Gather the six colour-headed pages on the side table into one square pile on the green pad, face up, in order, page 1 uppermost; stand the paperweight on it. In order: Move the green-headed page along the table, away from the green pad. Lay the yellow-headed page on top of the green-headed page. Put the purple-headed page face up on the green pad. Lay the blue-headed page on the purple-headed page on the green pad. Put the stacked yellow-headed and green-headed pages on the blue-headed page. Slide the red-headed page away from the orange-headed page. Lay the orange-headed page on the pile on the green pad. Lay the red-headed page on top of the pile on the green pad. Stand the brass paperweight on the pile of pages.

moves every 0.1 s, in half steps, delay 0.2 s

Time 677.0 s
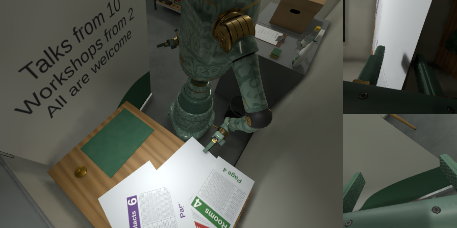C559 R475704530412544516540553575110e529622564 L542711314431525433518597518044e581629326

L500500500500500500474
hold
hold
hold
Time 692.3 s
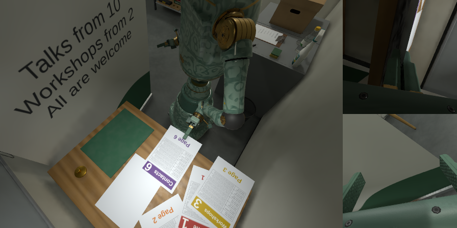C559 R475704530412544516540553575110e529622564 L515702331446528420484404477002e561635324

L475390465500500500500e511424450
L472394459500500500500e508420453
L467398452500500500500
L462406443
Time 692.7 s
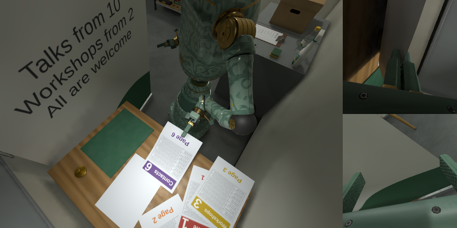C559 R475704530412544516540553575110e529622564 L511680325446530421483404476002e563619314

L455414436
L446420435
L437426438
L426430448
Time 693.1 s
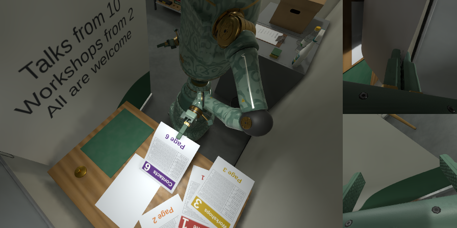C559 R475704530412544516540553575110e529622564 L502662313447530421483404475002e565602307

L416434459500502500500
L406444475
L397454488500502500500
L392470505e431530499
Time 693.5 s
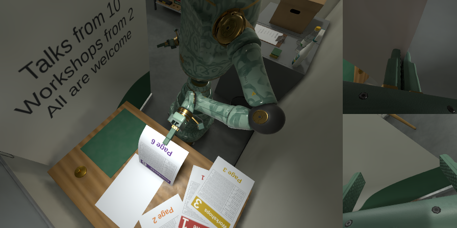C559 R475704530412544516540553575110e529622564 L486648303446530421483405476002e563596306

L389482517502502500500e414534506
L389492528
L389496530500504500500
L389500532
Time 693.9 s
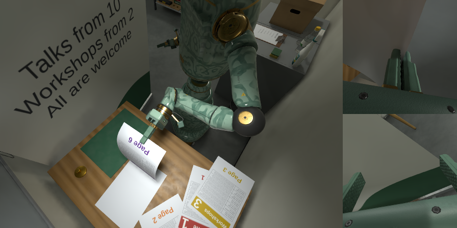C559 R475704530412544516540553575110e529622564 L464642304445530422483405475002e547603307

L387500532500504500500
L388502534e404520538
L390502534502504500500
L390502534
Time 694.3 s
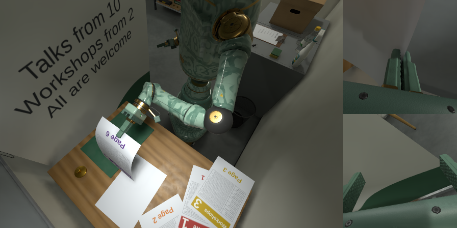C559 R475704530412544516540553575110e529622564 L443641309444530423482405475002e532609312

L396508533
L422534535504502497500
L459562542505504495500e457518542
L508570557507502493500
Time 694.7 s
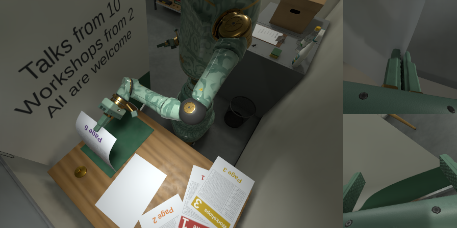C559 R475704530412544516540553575110e529622564 L418642317443531424481405475002e510612325

L544566573509500493500
L559566579509500493500
L559572575509500493500
L554582567511500492500e515546524
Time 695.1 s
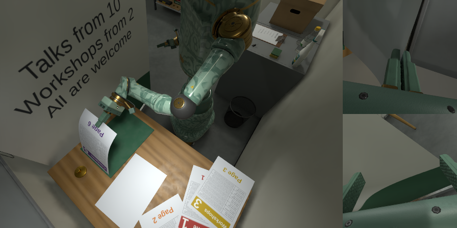C559 R475704530412544516540553575110e529622564 L420656329444538427477408470002e510620330

L549590560513500490500e512542527
L542598553514500488500e508538527
L535602546516500488500e506534527
L530598538516500488500e506528525
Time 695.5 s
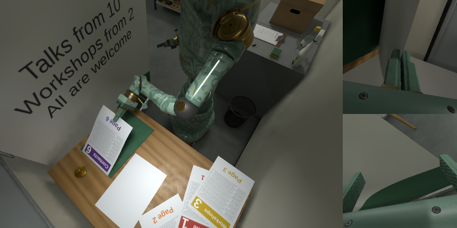C559 R475704530412544516540553575110e529622564 L431673343446547430471412463002e512629335

L525588533515500490500e503524524
L525580531513500490500e503520524
L524572529513500490500
L522562525511500492500
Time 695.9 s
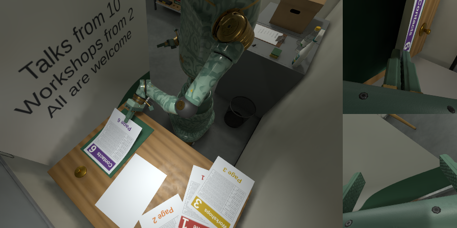C559 R475704530412544516540553575110e529622564 L437693350451558435465419454002e513635341

L517552522507502495500
L510530513
L503510506502500498500
hold
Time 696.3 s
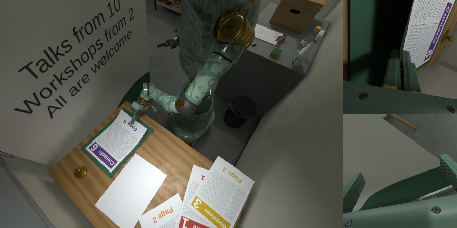C559 R475704530412544516540553575110e529622564 L441705355453564439461423449002e514638344

hold
hold
hold
L502500500500500500511
hold
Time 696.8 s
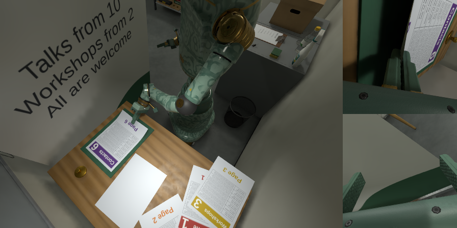C559 R475704530412544516540553575110e529622564 L441706356454565439461424449002e514638345

hold
hold
L507498509
L522494529
L532480542502500500500
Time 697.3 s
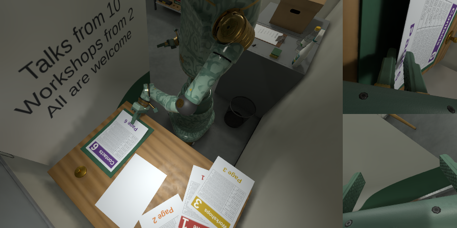C559 R475704530412544516540553575110e529622564 L441706356454565439460424449013e514638345

L530458542504500499500e513506494
L526446515505500495487
L519442477507498493500
L514458438509498493500
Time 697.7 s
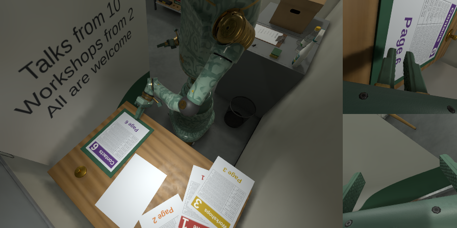C559 R475704530412544516540553575110e529622564 L448699363454567441459426447011e517640343

L510484410509498495500
L508504396507498495500e525454434
L507510392507498495500e526452440
L505510392507498495500e527454448
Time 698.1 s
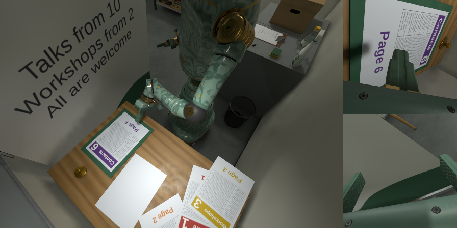C559 R475704529412544516540553575110e529622564 L450694347458572445457431442000e523632330

L507508392507498495500
L509510392507498493500
L507510392507498493500
L507510392507498495500
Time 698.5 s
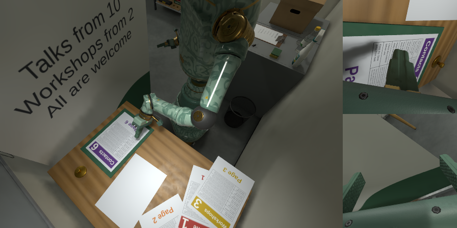C559 R475704530412544516540553575110e529622564 L451696325462577448455436438000e529623320

L507508394505498495500
L507508394505498495500
L507510394507498495500
L508512396507498495500
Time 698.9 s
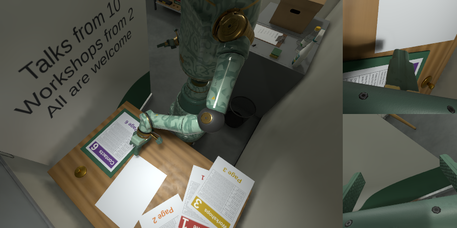C559 R475704530412544516540553575110e529622564 L452698305465580451454440435000e532619317

L508514400507498495500e488486498
L507528420506498497500
L504544455
L502552488
